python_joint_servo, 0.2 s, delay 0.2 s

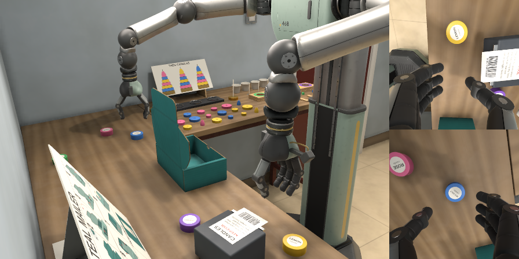R joints 87 33 -111 50 -71 12 -53, 654 -374 108, 0 0 -100, -96 29 0, 76, tips 0 -48 145, 23 46 147, 0 46 147, -23 46 147. L joints 88 56 -105 85 -72 0 -60, 556 400 122, 3 0 -100, 100 1 3, 38, tips 0 29 145, 23 -27 146, 0 -27 147, -23 -27 147. Torso joints 832. Base. Camera 1042 947 566, -42 -83 -37, -88 47 -5
right.servo_j([1.524, 0.577, -1.933, 0.877, -1.235, 0.209, -0.930])
right.gripper.move(0.076)
right.move_thumb(0.000, -0.048, 0.145)
right.move_index(0.023, 0.046, 0.147)
right.move_middle(0.000, 0.046, 0.147)
right.move_ring(-0.023, 0.046, 0.147)
left.servo_j([1.542, 0.971, -1.828, 1.479, -1.256, -0.006, -1.050])
left.gripper.move(0.038)
left.move_thumb(0.000, 0.029, 0.145)
left.move_index(0.023, -0.027, 0.146)
left.move_middle(0.000, -0.027, 0.147)
left.move_ring(-0.023, -0.027, 0.147)
torso.move(0.832)
base.move(0.000, 0.000, 0.000)

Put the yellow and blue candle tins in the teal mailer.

right.servo_j([1.524, 0.577, -1.933, 0.878, -1.235, 0.209, -0.930])
right.gripper.move(0.077)
left.servo_j([1.506, 0.981, -1.830, 1.256, -1.259, 0.058, -1.066])
left.gripper.move(0.056)
left.move_thumb(0.000, 0.038, 0.145)
left.move_index(0.023, -0.037, 0.146)
left.move_middle(0.000, -0.037, 0.147)
left.move_ring(-0.023, -0.037, 0.147)
